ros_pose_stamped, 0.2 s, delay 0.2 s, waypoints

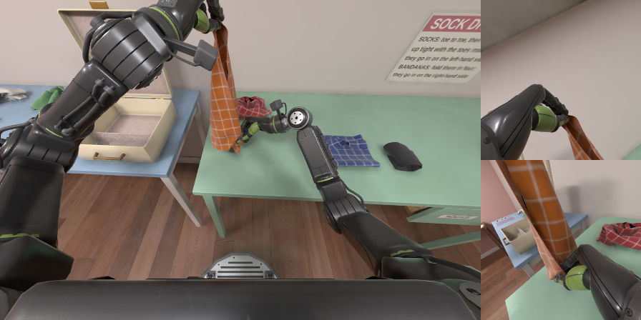R 521 9 299, -33 69 -64, 90 43 0, 0, tips 14 42 125, 21 51 126, 5 50 125, -12 46 122, -28 49 110. L 543 52 636, 82 -34 -46, -43 18 -89, 0, tips 16 -40 125, 22 -53 126, 7 -47 125, -13 -47 121, -28 -49 110. Base. Head 0 52. Camera 99 1 720, 61 0 -79, 0 -100 0
right_pose: {position: {x: 0.5215, y: 0.0088, z: 0.2992}, orientation: {x: -0.482, y: -0.767, z: -0.226, w: 0.358}}
right_gripper: {position: 0.0000}
right_thumb: {thumb_x: 0.0142, thumb_y: 0.0423, thumb_z: 0.1250}
right_index: {index_x: 0.0210, index_y: 0.0512, index_z: 0.1259}
right_middle: {middle_x: 0.0046, middle_y: 0.0500, middle_z: 0.1253}
right_ring: {ring_x: -0.0122, ring_y: 0.0465, ring_z: 0.1217}
right_little: {little_x: -0.0277, little_y: 0.0493, little_z: 0.1097}
left_pose: {position: {x: 0.5426, y: 0.0519, z: 0.6355}, orientation: {x: -0.476, y: 0.711, z: -0.430, w: 0.288}}
left_gripper: {position: 0.0000}
left_thumb: {thumb_x: 0.0164, thumb_y: -0.0399, thumb_z: 0.1251}
left_index: {index_x: 0.0223, index_y: -0.0530, index_z: 0.1265}
left_middle: {middle_x: 0.0070, middle_y: -0.0470, middle_z: 0.1249}
left_ring: {ring_x: -0.0128, ring_y: -0.0474, ring_z: 0.1212}
left_little: {little_x: -0.0281, little_y: -0.0494, little_z: 0.1095}
base: {forward: 0.0000, left: 0.0000, turn_left: 0.000}
head: {pan: 0.000, tilt: 0.907}

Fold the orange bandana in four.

right_pose: {position: {x: 0.4970, y: 0.0122, z: 0.3259}, orientation: {x: -0.485, y: -0.765, z: -0.227, w: 0.357}}
right_thumb: {thumb_x: 0.0194, thumb_y: 0.0786, thumb_z: 0.1059}
right_index: {index_x: 0.0190, index_y: 0.0301, index_z: 0.1158}
right_middle: {middle_x: 0.0049, middle_y: 0.0408, middle_z: 0.1196}
right_ring: {ring_x: -0.0122, ring_y: 0.0471, ring_z: 0.1216}
right_little: {little_x: -0.0276, little_y: 0.0492, little_z: 0.1097}
left_pose: {position: {x: 0.5754, y: 0.0665, z: 0.6443}, orientation: {x: -0.539, y: 0.679, z: -0.439, w: 0.236}}
left_thumb: {thumb_x: 0.0197, thumb_y: -0.0763, thumb_z: 0.1059}
left_index: {index_x: 0.0190, index_y: -0.0299, index_z: 0.1159}
left_middle: {middle_x: 0.0049, middle_y: -0.0386, middle_z: 0.1203}
left_ring: {ring_x: -0.0128, ring_y: -0.0477, ring_z: 0.1216}
left_little: {little_x: -0.0280, little_y: -0.0498, little_z: 0.1095}
base: {forward: 0.0000, left: 0.0004, turn_left: 0.000}
